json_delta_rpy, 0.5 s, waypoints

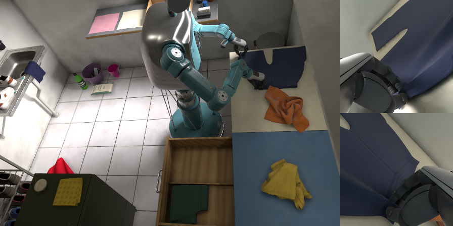R 478 -118 835, 0 0 -100, 100 0 0, 4, tips 16 39 122, 21 58 124, 4 60 124. L 396 166 834, 1 -1 -100, -100 0 -1, 5, tips 17 -40 122, 21 -59 124, 4 -61 124. Base. Camera 355 -1178 2121, -25 55 -79, 97 10 -24

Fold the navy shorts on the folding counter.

{"right": {"position": {"x": -0.4, "y": -0.3, "z": -3.7}, "rotation": {"roll": -0.1, "pitch": 0.2, "yaw": 0.0}, "grip": 0.01, "thumb": {"thumb_x": 0.2, "thumb_y": 4.4, "thumb_z": -0.8}, "index": {"index_x": -0.1, "index_y": -3.9, "index_z": -0.8}, "middle": {"middle_x": 0.0, "middle_y": -2.0, "middle_z": 0.1}}, "left": {"position": {"x": -0.7, "y": 0.0, "z": -2.2}, "rotation": {"roll": 0.1, "pitch": 0.5, "yaw": 0.0}, "grip": 0.03, "thumb": {"thumb_x": -0.7, "thumb_y": -2.5, "thumb_z": 0.2}, "index": {"index_x": -0.1, "index_y": 3.1, "index_z": -0.1}, "middle": {"middle_x": 0.0, "middle_y": 1.3, "middle_z": 0.1}}}
